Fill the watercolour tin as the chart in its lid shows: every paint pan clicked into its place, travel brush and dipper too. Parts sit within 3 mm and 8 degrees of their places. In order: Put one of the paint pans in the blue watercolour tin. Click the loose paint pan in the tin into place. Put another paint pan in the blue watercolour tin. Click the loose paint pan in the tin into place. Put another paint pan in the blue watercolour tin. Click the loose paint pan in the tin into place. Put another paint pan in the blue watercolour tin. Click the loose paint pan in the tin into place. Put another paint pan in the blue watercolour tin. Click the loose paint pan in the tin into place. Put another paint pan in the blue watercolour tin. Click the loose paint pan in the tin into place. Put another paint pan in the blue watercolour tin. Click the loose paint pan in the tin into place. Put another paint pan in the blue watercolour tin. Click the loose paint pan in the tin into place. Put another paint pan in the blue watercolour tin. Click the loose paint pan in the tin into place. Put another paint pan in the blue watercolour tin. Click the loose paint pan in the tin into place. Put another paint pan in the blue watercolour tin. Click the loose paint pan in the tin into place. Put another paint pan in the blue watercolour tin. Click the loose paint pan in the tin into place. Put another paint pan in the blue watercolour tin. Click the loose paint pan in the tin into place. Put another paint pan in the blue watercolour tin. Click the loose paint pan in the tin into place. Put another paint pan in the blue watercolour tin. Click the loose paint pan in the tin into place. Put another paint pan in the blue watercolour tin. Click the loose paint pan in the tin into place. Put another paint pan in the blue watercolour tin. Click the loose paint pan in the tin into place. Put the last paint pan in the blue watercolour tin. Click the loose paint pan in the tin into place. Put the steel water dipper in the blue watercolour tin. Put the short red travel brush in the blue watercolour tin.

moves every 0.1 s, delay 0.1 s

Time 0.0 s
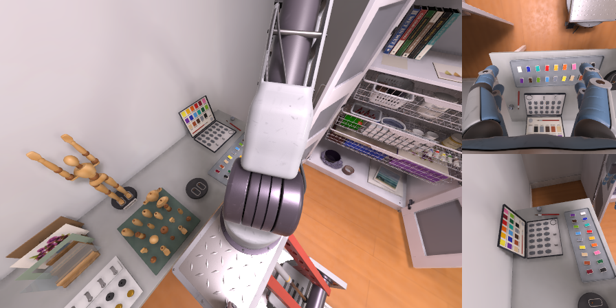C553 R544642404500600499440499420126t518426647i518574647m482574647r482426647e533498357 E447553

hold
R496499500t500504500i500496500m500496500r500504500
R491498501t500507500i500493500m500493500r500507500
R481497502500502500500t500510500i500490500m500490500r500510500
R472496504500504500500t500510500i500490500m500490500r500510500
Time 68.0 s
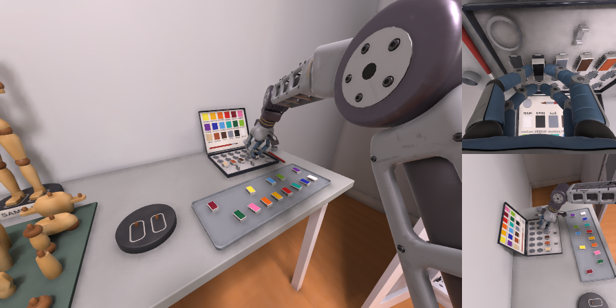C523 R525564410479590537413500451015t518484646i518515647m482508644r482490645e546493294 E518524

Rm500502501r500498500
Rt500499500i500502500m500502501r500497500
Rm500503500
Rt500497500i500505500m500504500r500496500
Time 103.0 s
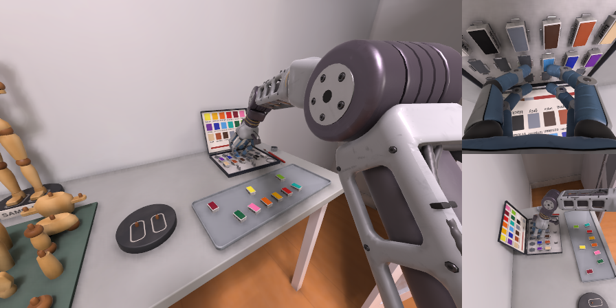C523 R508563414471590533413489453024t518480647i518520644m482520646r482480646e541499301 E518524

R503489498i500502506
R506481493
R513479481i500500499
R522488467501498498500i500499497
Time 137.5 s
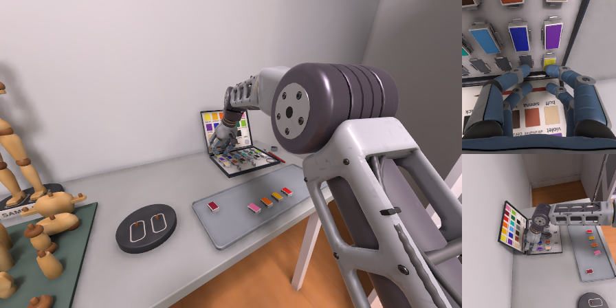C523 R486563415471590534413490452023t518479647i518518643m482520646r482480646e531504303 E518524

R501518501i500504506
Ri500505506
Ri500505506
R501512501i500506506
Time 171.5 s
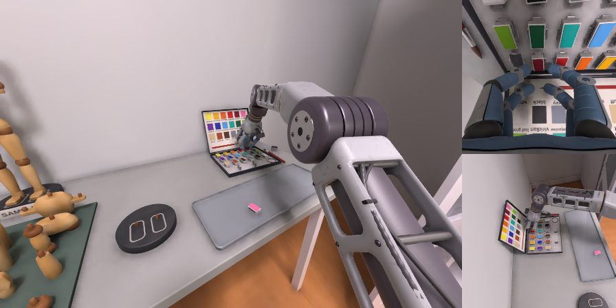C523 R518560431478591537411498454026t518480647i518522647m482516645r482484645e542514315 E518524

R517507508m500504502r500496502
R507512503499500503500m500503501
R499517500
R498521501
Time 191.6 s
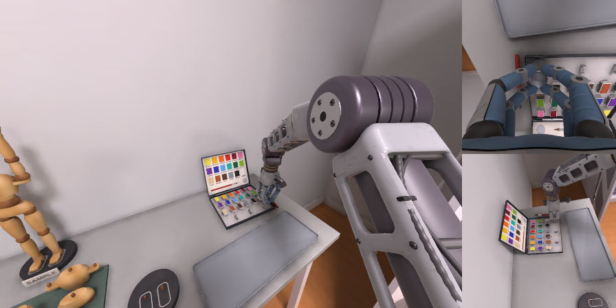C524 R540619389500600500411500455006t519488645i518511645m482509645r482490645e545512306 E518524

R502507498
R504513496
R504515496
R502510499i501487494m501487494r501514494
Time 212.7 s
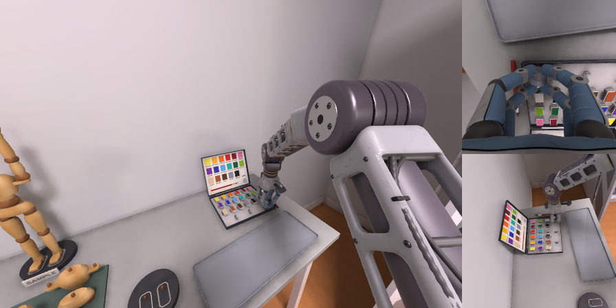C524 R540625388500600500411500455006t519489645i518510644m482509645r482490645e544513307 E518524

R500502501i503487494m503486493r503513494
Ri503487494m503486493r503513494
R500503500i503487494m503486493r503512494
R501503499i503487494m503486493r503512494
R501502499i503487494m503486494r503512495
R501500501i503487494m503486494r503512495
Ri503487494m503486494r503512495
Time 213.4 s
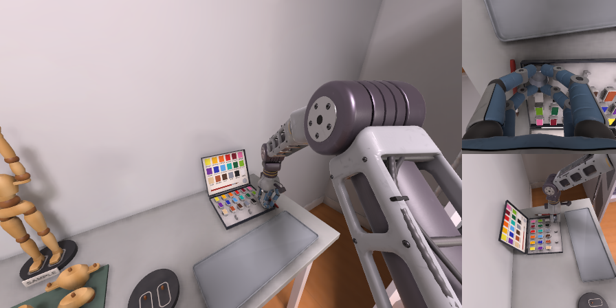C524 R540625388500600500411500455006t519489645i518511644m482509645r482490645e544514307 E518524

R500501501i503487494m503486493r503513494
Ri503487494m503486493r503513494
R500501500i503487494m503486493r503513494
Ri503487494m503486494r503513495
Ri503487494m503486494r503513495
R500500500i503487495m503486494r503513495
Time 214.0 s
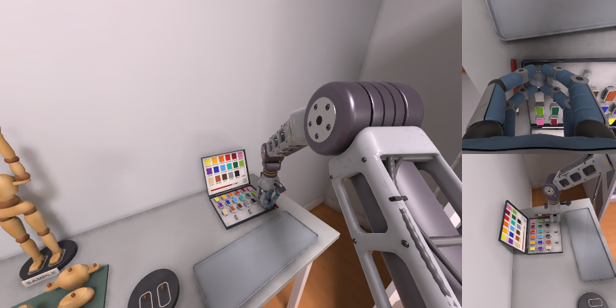C524 R540625388500600500411500455006t519489645i518511644m482509645r482490645e544514307 E518524

Ri503487494m503486493r503513494
Ri503487494m503486493r503513494
R500502499i503487494m503486493r503513494
R500503499i503487494m503486493r503512494
R500504500i503487494m503486493r503512494
R500505500i503487494m503486494r503512494
Ri503487495m503487494r503513495
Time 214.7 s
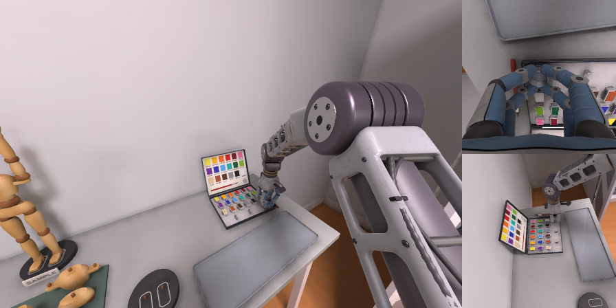C524 R540625388500600500411500455006t519489645i518510644m482509645r482490645e544514307 E518524

Ri503487495m503487494r503513495
Ri503487495m503487494r503513495
Ri503487494m503487494r503513494
Ri503487494m503487494r503513494
R500501500i503487494m503487494r503513494
R500499500i503487495m503487494r503513495
R500498501i503487495m503487494r503513495
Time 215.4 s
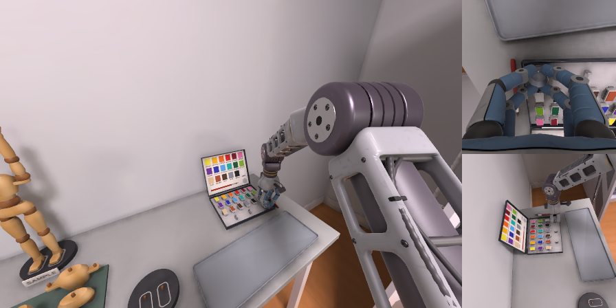C524 R540625388500600500411500455006t519489645i518511644m482509645r482490645e544514307 E518524

Ri503487494m503486494r503513494
R500501501i503487494m503486494r503513494
R500503501i503487494m503486494r503513494
R500504501i503487494m503486493r503513494
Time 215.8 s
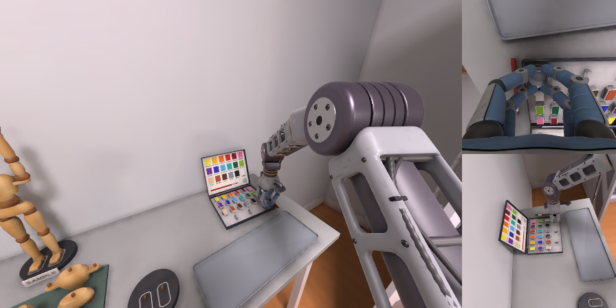C524 R540625389500600500411500455006t519489645i518511645m482509645r482490645e544514307 E518524

R500503500i503487494m503486493r503513494
R500502500i503487494m503486493r503513494
Ri503487494m503486493r503512494
Ri503487494m503486494r503512494
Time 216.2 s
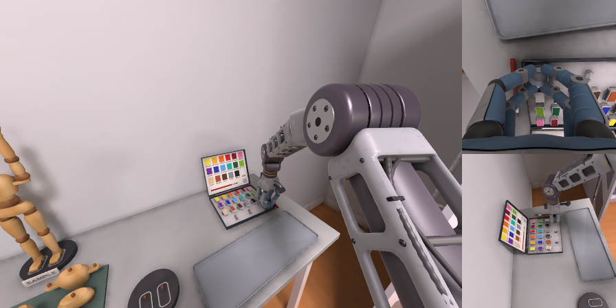C524 R540626389500600500411500455007t519488645i518511645m482510645r482490645e544514308 E518524

Ri503487494m503486494r503512494
R500501500i503487494m503486494r504512495
Rt499505498i502493497m502492497r502507497
Rt500501500i500499500m500499500r500501500
Rt500499500i500501500m500501500r500499500
hold
Rt500499500i500501500m500501500r500499500
Rt500499500i500501500r500499500
Rt499497500i500503500m500502500r500497500
Rm500502500
Rm500502500
hold
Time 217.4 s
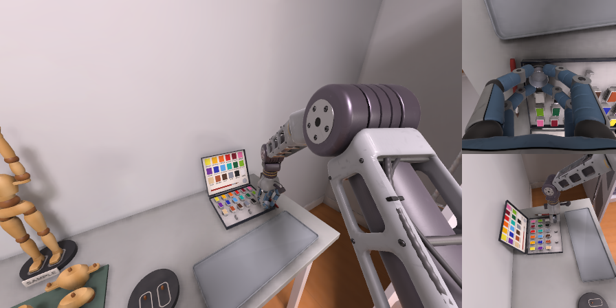C524 R540626389500600500411500455015t518484645i518515645m482513645r482486645e544515308 E518524

R500497500
R500492500i500499500r500501500
R500485500
R500480500i500501500m500502500r500499500
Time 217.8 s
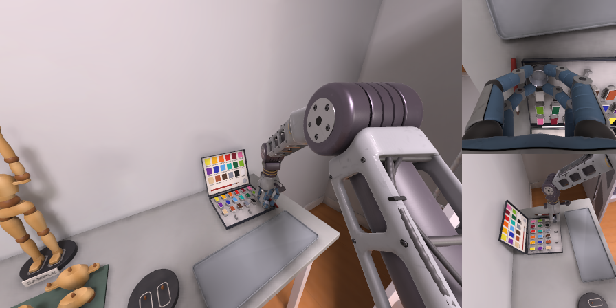C524 R540623389500600500411500455015t518484645i518515645m482514646r482486645e544513307 E518524

R500480500t500499501i500502501m500504501r500497501
Rt500498501i500503501m500504501r500496501
R500497500i500503501m500503501r500496501
Rt500498501m500502500
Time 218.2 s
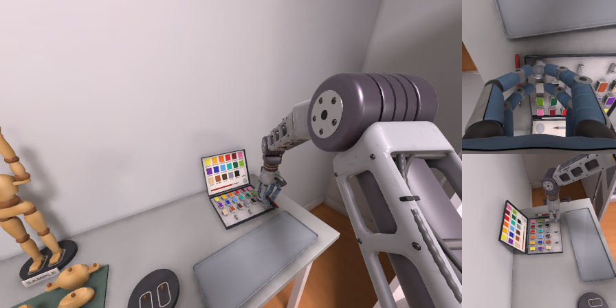C524 R540618389500600500411500455021t518481646i518518646m482518646r482482646e545512305 E518524

Ri500502501r500498501
hold
Rt500493503i500507503m500507503r500493503
Rt500476505i500524505m500524505r500477505
Rt500459503i500542503m500542503r500458503
Rt500454498i500547498m500547498r500453498
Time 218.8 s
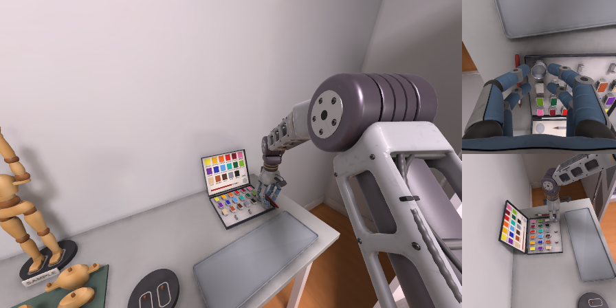C524 R540618389500600500411500455050t518466651i518532651m482532651r482468651e545511305 E518524

Rt501468495i500534495m500535495r500466495
Rt501484495r500482495
Rt500494498
Rt500498499m500502499
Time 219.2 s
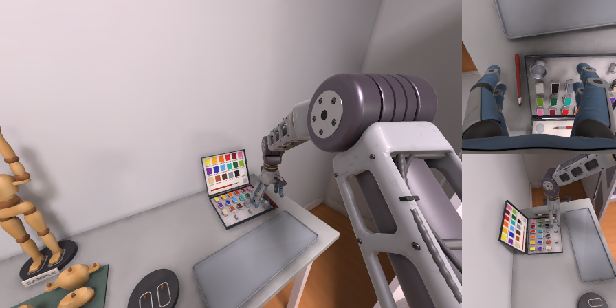C524 R540618389500600500411500455126t519426647i518573647m482573647r482427647e545511305 E518524

hold
Rt500505500i500499500m500499500r500501500
R503500504t500506500i500496500m500495500r500505500
R508501510m500495500
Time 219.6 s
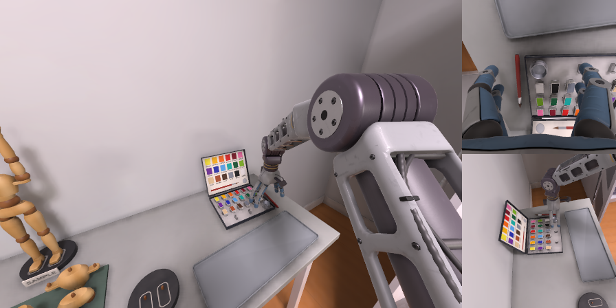C524 R540618389500600500411500455126t518428647i518573647m482573647r482427647e545512305 E518524

R514502517t500504500i500496500m500495500r500504500
R518502523i500496500m500497500r500503500
R523501529t500508502i500486503m500486503r500515503
R526502532t500498500i500501500m500500499r500500499
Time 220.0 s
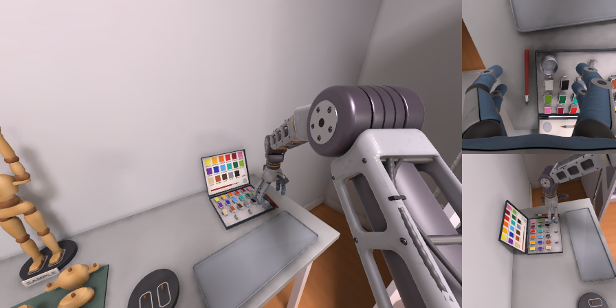C524 R546618396500600500411500454117t518434647i518567647m482567647r482433647e548519311 E518524

R525502531t500500501i500498500m500498500r500502500
R522502527501501500500t500514501i500479501m500479501r500520501
R517502521t500499499i500503498m500503499r500497499
R513501516t500496498i500507498
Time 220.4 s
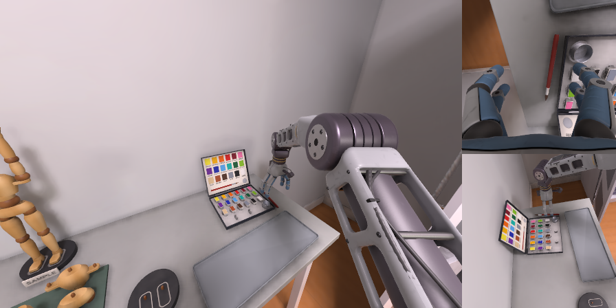C524 R555619408500600500411500455096t518442649i518554649m482554649r482446649e553529318 E518524

R506501509t500491498
R502500503
hold
hold
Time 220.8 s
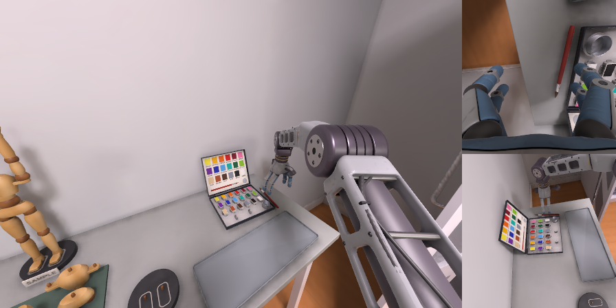C524 R558619411500600500411500455116t518434647i518566647m482566647r482434647e554532320 E518524

hold
R499508502
R499517503
R499520503
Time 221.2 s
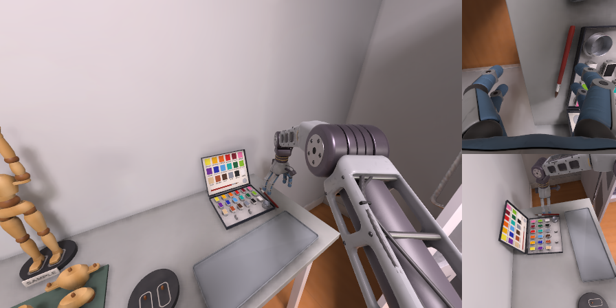C524 R558621412500600500411500455116t518434647i518566647m482566646r482434647e553534321 E518524

R499516502
R499512501
R500509500
R501504501
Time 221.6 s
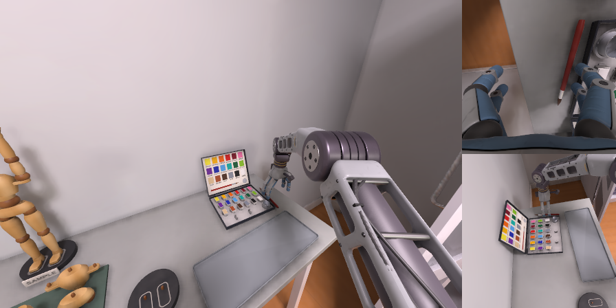C524 R557628412500600500411500455116t518434647i518566647m482566646r482434647e553536322 E518524

R503502502
R505500502
R506500502
R506500503
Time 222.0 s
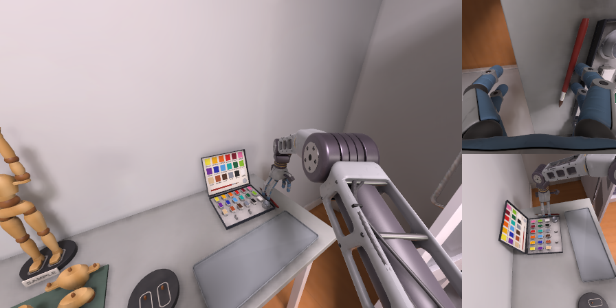C524 R559628413500600500411500455116t518434647i518566647m482566646r482434647e554537323 E518524

R507500503
R507500503
R507499504
R507500504
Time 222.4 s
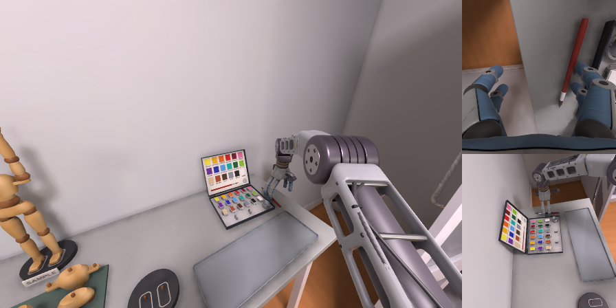C524 R561628414500600500411500455116t518434647i518566647m482566646r482434647e556539323 E518524

R507501503
R506500503
R505500503
R504500502
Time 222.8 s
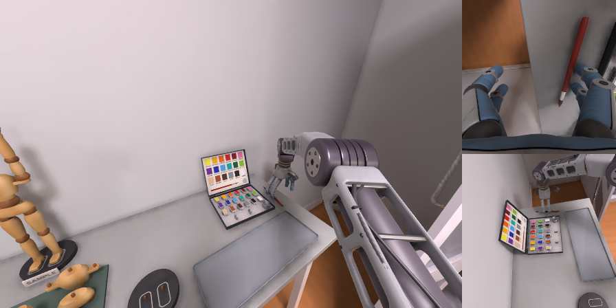C524 R564628416500600500411500455116t518434647i518566647m482566646r482434647e557541324 E518524

R503499502
R502493501
R501488500t500503500i500498500m500498500r500502500
R500486500t500504501i500496501m500496501r500504501
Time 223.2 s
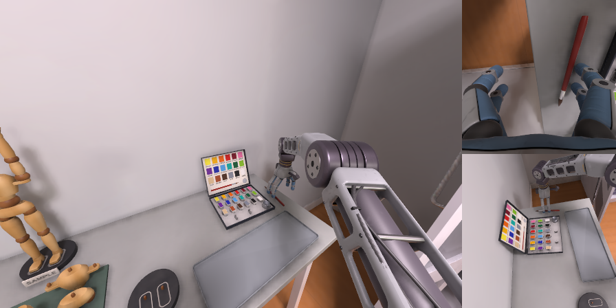C524 R565627416500600500411500455116t518434647i518566647m482566646r482434647e557541324 E518524

R500489500t500512502i500483503m500483503r500517503
R499494500t500502500i500498500m500497500r500502500
R498498499t500501499i500498499m500498499r500502499
R496501498t500498499i500502498m500502498r500498498
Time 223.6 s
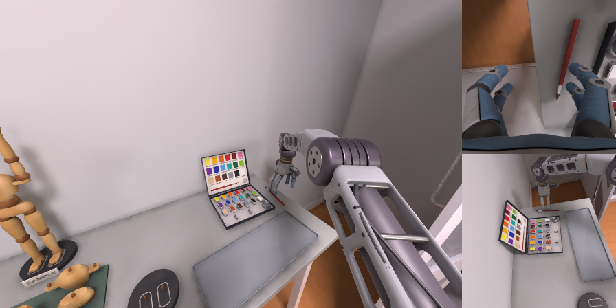C524 R565623416500600501411500455100t518441648i518557648m482557648r482443648e557540324 E518524

R494501497t500501499i500499499m500498499r500502499
R492501496t500504500i500497500m500497500r500503500
R491501495t500510501i500487501m500486501r500513501
R490501495t500526500i500464498m500464498r500536498
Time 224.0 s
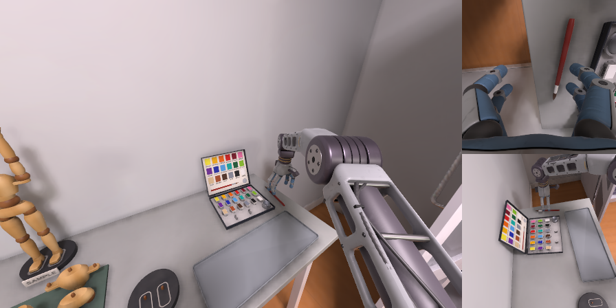C524 R562623414500600501411500455095t518444647i518555647m482554647r482446647e556538323 E518524

R489501495t500500499i500500499m500499500r500501500
R488501495t500496499i500507499m500506499r500494499
R489501494t500492499i500512499m500513499r500487499
R489501494t500501500i500501499m500503499r500498499
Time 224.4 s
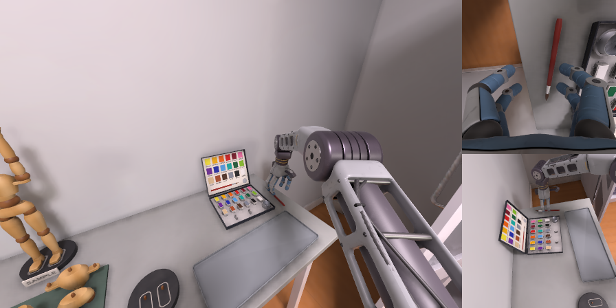C524 R558624413500600501411500455084t518449647i518548647m482546647r482453647e553535321 E518524

R490501495t500507500i500490500m500490500r500509500
R491501496t500523498i500468496m500467495r500532495
R493501497t500503500i500498500m500498500r500502500
R495501498t500501497i500504497m500505497r500496497
